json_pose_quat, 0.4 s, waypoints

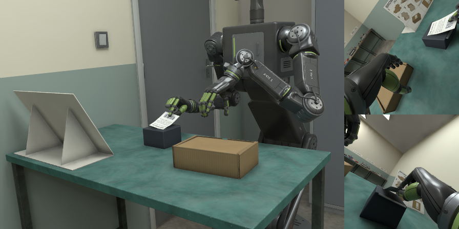R 419 -182 116, 88 9 -47, 47 3 88, 0, tips 15 37 125, 18 48 124, 6 44 64, -9 41 57, -21 41 52. L 437 81 152, 8 -1 -100, -90 44 -8, 75, tips 15 -2 125, 21 -91 126, 4 -92 125, -12 -92 122, -28 -93 107. Base. Camera 1404 885 399, -67 -72 -19, -72 69 -6
{"right": {"position": [0.419, -0.182, 0.116], "rotation": [0.339, 0.581, 0.631, 0.386], "gripper": 0.000, "thumb": [0.015, 0.037, 0.125], "index": [0.018, 0.048, 0.124], "middle": [0.006, 0.044, 0.064], "ring": [-0.009, 0.041, 0.057], "little": [-0.021, 0.041, 0.052]}, "left": {"position": [0.437, 0.081, 0.152], "rotation": [0.033, -0.529, 0.848, -0.024], "gripper": 0.075, "thumb": [0.015, -0.002, 0.125], "index": [0.021, -0.091, 0.126], "middle": [0.004, -0.092, 0.125], "ring": [-0.012, -0.092, 0.122], "little": [-0.028, -0.093, 0.107]}, "base": [0.000, 0.000, 0.000]}

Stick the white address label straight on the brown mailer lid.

{"right": {"position": [0.435, -0.180, 0.163], "rotation": [0.340, 0.581, 0.630, 0.387], "thumb": [0.017, 0.052, 0.120], "index": [0.019, 0.042, 0.122], "middle": [0.006, 0.045, 0.063], "ring": [-0.010, 0.043, 0.056], "little": [-0.021, 0.042, 0.051]}, "left": {"position": [0.438, 0.081, 0.152], "rotation": [0.032, -0.529, 0.848, -0.024], "middle": [0.004, -0.092, 0.126]}}
